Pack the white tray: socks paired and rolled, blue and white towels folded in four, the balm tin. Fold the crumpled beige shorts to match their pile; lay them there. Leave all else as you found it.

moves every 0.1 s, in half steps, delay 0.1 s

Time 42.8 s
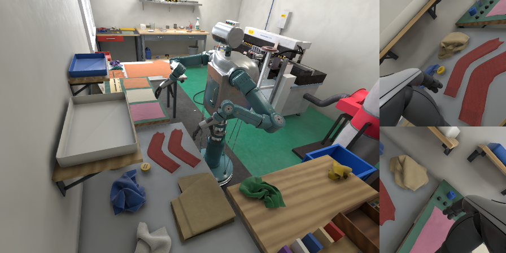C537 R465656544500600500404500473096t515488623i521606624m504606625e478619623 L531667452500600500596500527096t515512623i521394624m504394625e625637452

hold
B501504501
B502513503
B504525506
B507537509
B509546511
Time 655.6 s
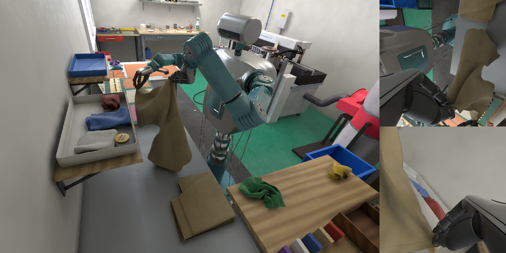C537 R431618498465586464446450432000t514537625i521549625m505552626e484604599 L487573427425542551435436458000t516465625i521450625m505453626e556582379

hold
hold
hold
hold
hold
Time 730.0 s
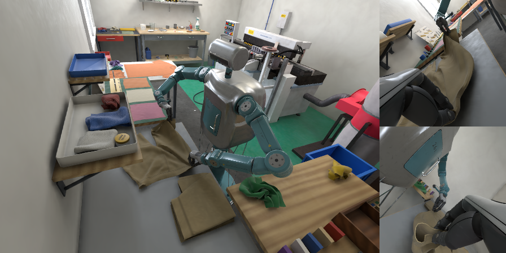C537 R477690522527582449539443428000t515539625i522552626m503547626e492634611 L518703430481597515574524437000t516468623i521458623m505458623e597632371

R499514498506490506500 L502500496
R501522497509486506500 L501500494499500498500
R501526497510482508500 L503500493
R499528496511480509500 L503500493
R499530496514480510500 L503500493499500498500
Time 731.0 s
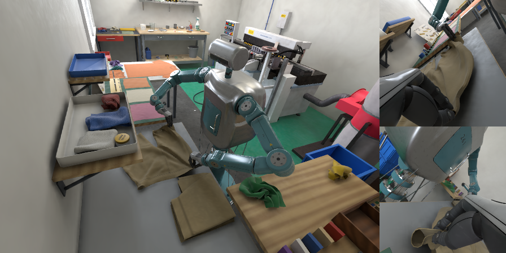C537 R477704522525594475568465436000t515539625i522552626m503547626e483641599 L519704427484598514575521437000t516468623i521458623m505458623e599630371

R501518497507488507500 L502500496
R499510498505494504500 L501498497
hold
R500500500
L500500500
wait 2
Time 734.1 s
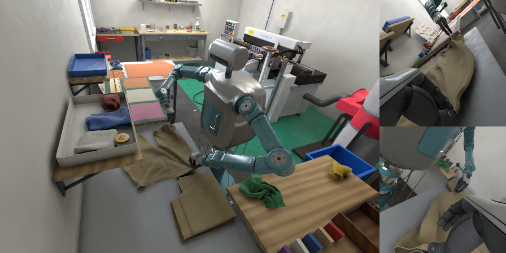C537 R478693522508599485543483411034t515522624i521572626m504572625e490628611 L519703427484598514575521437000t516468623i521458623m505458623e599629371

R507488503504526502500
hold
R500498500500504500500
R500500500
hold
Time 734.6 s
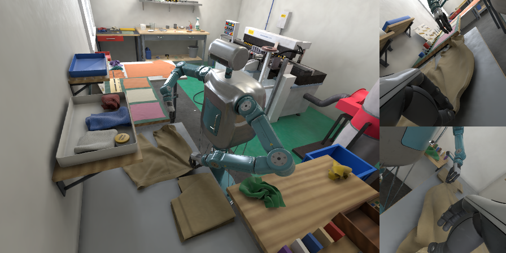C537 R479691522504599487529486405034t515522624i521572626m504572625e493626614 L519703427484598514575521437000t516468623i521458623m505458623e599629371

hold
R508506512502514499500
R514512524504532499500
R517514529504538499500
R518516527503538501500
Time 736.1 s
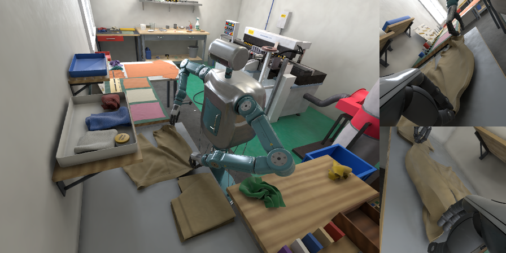C537 R485705532497600493459493409034t515522624i521572626m504572625e502625621 L519703427484598514575521437000t516468623i521458623m505458623e599629371

R497538495
R496536493
R498522497
R499508498
hold
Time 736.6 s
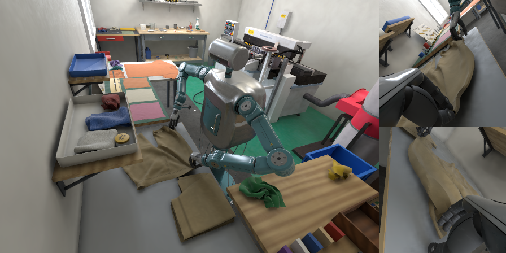C537 R484712531497600493459493409034t515522624i521571626m504572625e500629618 L519703427484598513575521437000t516468623i521458623m505458623e599629371

hold
R497506499i500497500m500499501
R495506496498500501500t500504500i500494499m500495500
R497506495496500501500i500494500
R496506493i500495500m500494500
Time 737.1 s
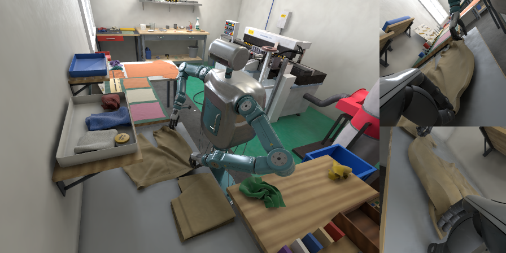C537 R484712530497600493459493409032t515521624i521567625m504569625e500629618 L520703427484598514575521437000t516468623i521458623m505458623e599629371

R494508494495500503500i500495500m500495500
R493508493493500504500i500494500m500495500
R494508494492500503500t501501500i500495500m500495500
R494508494492500503500i500495500m500495500
R494510494491500504500i500494500m500495500
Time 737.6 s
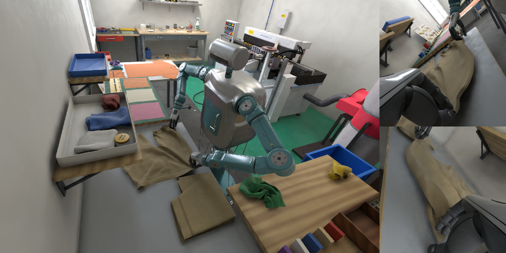C537 R484712529496599489460488409026t514519624i521559626m504560625e500630618 L520703427484598514575521437000t516468623i521458623m505458623e599629371

R495510496492500506500i500494500m500495500
Rt501504500i500494500m500495500
Ri500494499m500495500
Ri500493499m500495500
R493510497496502501500m500494500
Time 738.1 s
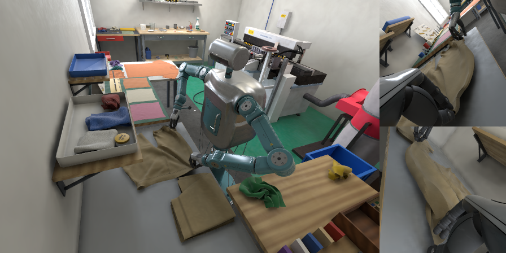C537 R484712528494599487460485409019t514517624i521550625m504552626e501630619 L520703427484598514575521437000t516468623i521458623m505458623e599629371

R493508497m500494500
Rt502512499i500498499m500498499
R495506496t503525495i499490496m500495496
R495504496t504537489i498483491m500492494
Rt503531489i497483491m501491495
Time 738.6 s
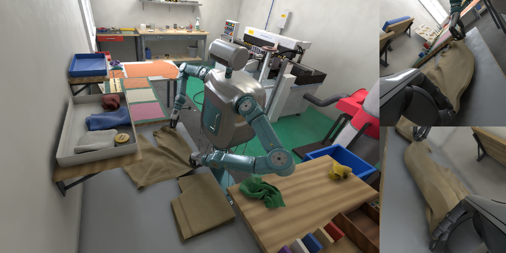C537 R483712528494599486459484410000t515533622i521543623m504544622e500630618 L519703427484598514575521437000t516468623i521458623m505458623e599629371

Rt504526490i497483491m501492497
Rt504522491
Rt505521491
Rt506521491
Rt506520491i498487492m500494496
R500496500t505509497i500499499m499504500
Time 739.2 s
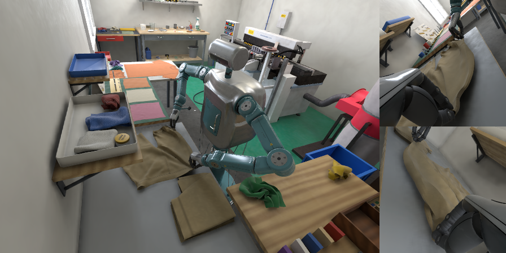C537 R483712528494599485460484410000t512540621i521541622m505543624e501630619 L519703427484598513575521437000t516468623i521458623m505458623e599629371

R500492500503500501500t503490502i502518503m499517501
R500486500504500499500t502478504i502529503m499527502
R500484500503500498500t502476504i500528502m500522502
R499482498503500498500i499519500m500514500
R499482498506500498500m500508499
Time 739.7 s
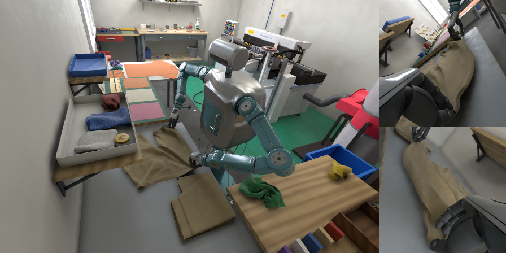C537 R483709528494599487459486410030t515523624i523568626m504568626e501629619 L519703427484598513575521437000t516468623i521458623m505458623e599629371

R499480498506500498500t500498500
R500480500505500497500
R500482500503500498500
R499484498503500498500
R500488500503500498500
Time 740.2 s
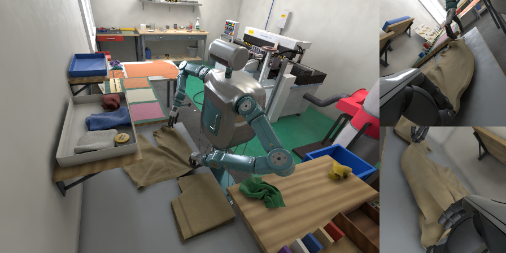C537 R483704528496600492459491409044t515517625i522576625m504576625e500626619 L519703427484598514575521437000t516468623i521458623m505458623e599629371

R500490500
R500494500502500499500
hold
hold
R500502500
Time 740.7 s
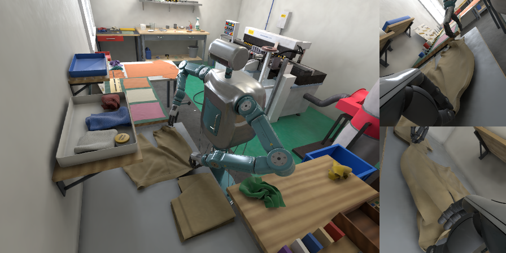C537 R483702528498600493459493409044t515517625i522576625m504576625e500626619 L519703427484598514575521437000t516468623i521458623m505458623e599629371

R501512502
R501526502
R502536503e489512491
R502540503503500501500
R502536503
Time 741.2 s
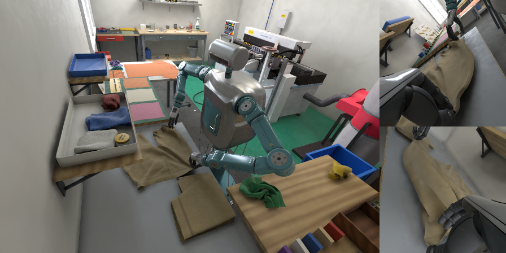C537 R483709529497600494459493409044t515517625i522576625m504576625e498628618 L519703427484598514575521437000t516468623i521458623m505458623e599630371

R502532503
R501518502
hold
hold
hold
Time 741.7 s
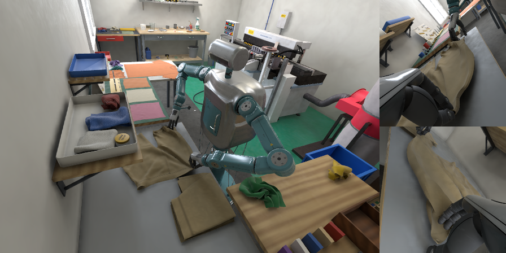C537 R484712529498600495459494409044t515517624i522576625m504576625e498630617 L519703427484598514575521437000t516468623i521458623m505458623e599630371

hold
R499508498t501505500i499496500m500496500
R498508497t501506500i499495500m500495500
R497508495496500501500t501506500i500495500m500495500
R496508493i500495500m500495500
R496508493t501506500i500495500m500495500
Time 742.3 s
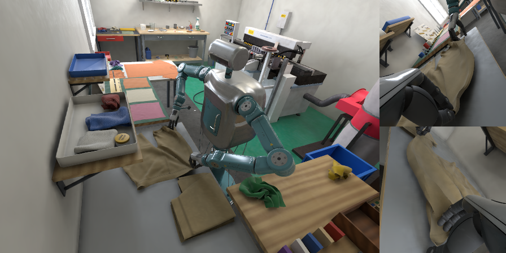C537 R484712528498600495459494409040t514515625i521571625m504570625e497630617 L520703427484598513575521437000t516468623i521458623m505458623e599630371

R494510492495500503500i500495500m500495500
R493510493t501508500i500495500m500495500
R493510493494500502500t501508499i500495500m500495500
R493510493492500503500i500495500m500495500
R493510493491500504500i500495500m500495500
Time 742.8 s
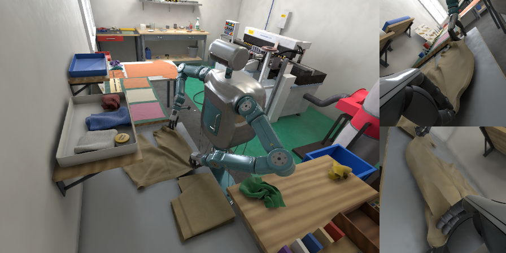C537 R483712527497600493460492409037t514511625i521563625m504562625e497631616 L520703427484598513575521437000t516468623i521458623m505458623e599630371

R493510493489500505500t502510500i500495500m500495500
R493512493489502505500i500494500m500495500
R493512493490502507500t502510500i500494500m500495500
R494514494491500504500t502511500i500494500m500495500
R492514496491500504500i500494500m500495500
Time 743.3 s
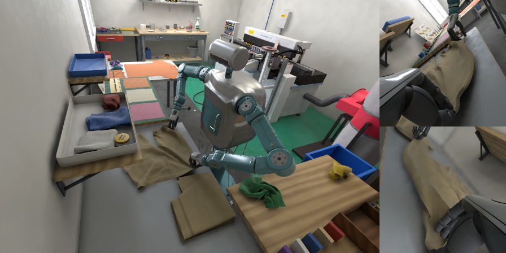C537 R483711526495599488460487409031t513509625i521555626m504555625e498631617 L520703427484598513575521437000t516468623i521458623m505458623e599630371

Ri500494499m500495500
Rt502512500i500494498m500495500
Rt502513500m500495500
R492514496t502514500
R492512496
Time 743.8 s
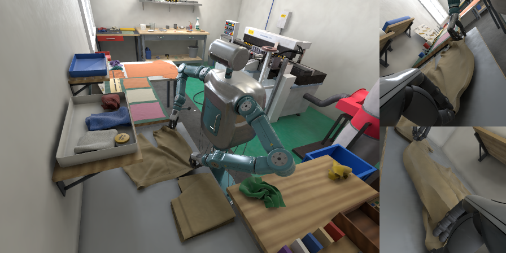C537 R483711526495599487460486409022t513509625i521547624m504547626e498631617 L520703427484598513575521437000t516468623i521458623m505458623e599630371

Rt502516500
Rt502517500
Rt502518499
Rt502518499i500503501
Rt502518499
Rt502516499i500503501
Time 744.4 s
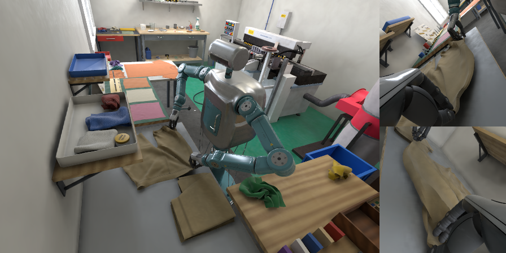C537 R483711526494599487460486410013t513519625i521548625m504547626e498631617 L520703427484598513575521437000t516468623i521458623m505458623e599630371

Rt501513500
Rt501510499
Rt501509499
Rt501510499
hold
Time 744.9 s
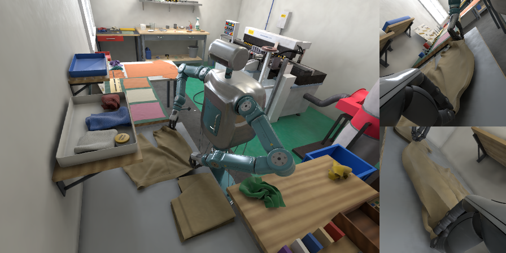C537 R482712525494599485460484410001t515533625i521551625m504547626e498632617 L520703427484598513575521437000t516468623i521458623m505458623e599630371

Rt500508500
Rt500509499
R497508499t500510499
R498506501t501515495i499491497m501495497
R499506503t503527489i498483493m501491495
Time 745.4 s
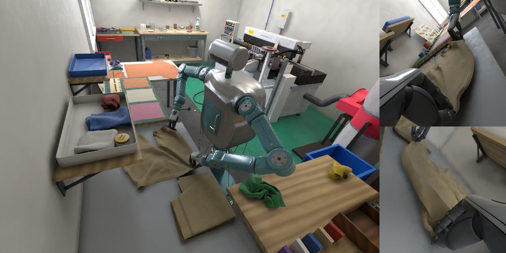C537 R482712525494599485460484410000t515537626i521553626m504548626e498631617 L520703427484598513575521437000t516468623i521458623m505458623e599630371

R499504503t505537481i497475488m501487492
hold
R499502503t505536482
R499500503
R499498503
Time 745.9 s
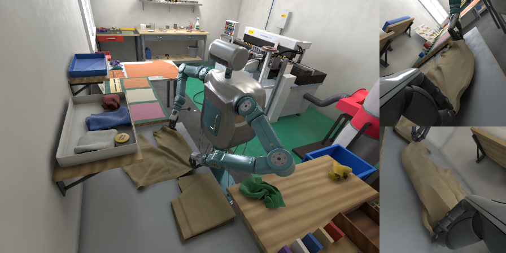C537 R482712526493599485460483410000t515538626i522551626m505548626e499631617 L519703427484598514575521437000t516468623i521458623m505458623e599630371

hold
hold
hold
R497490499502498499500 L497496499499498498500
R494482499502496499500 L496490501499496498500
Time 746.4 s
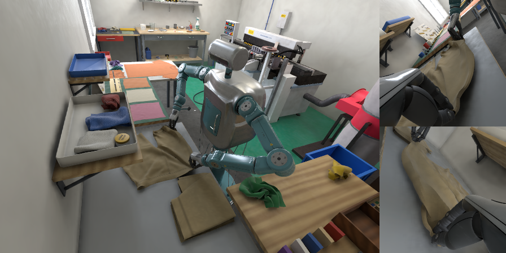C537 R482711526494599485460484410000t515538626i522551626m505547626e499630618 L519703427485598513575520437000t516468623i521458623m505458623e599630371

R490474499502494499500 L496484501499496498500
R490470499502494499500 L494482499498496497500
R487466499503494501500 L493480500496494498500
R486466500504492499500 L493480500498494497500
R486464500503492498500 L493480500498494497500
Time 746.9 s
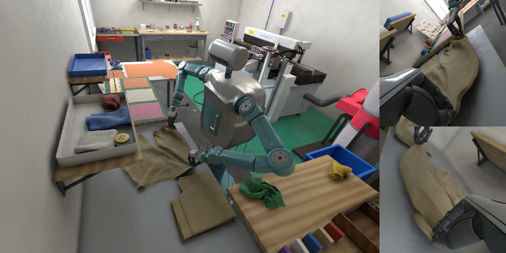C537 R479704526495599487465486408000t515538626i522551626m505547626e499627618 L518699427486598511578518440000t516468623i521458623m505458623e599629370

R487464499503492498500 L491478501498494497500
R488464501502492499500 L491478501499494498500
R488466501502492499500 L493480500499496498500
R490472499502494499500 L494484499498496497500
R492480498502496499500 L496488501
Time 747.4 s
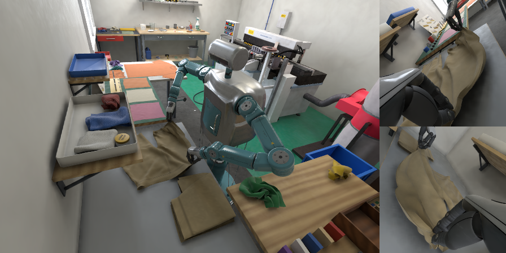C537 R476694526497599489472489405000t515538626i522551626m505547626e500622619 L516693427488599508582514444000t516468623i521458623m505458623e598628370

R494488499502498499500
L500498500
hold
hold
L500500500
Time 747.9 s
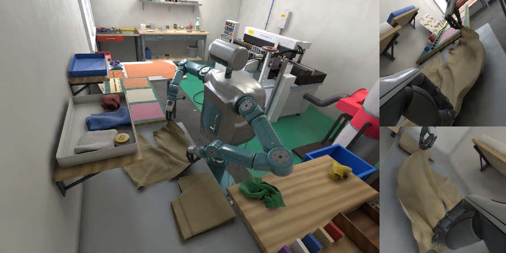C537 R475692526497599490473490404000t515538626i522551626m505547626e499622619 L515692427489599508582514444000t516468623i521458623m505458623e597628370

hold
hold
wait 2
R498486501 L498492501499500498500
R497470499503498501500 L497482502
R494458499503496501500 L495476503496502498500
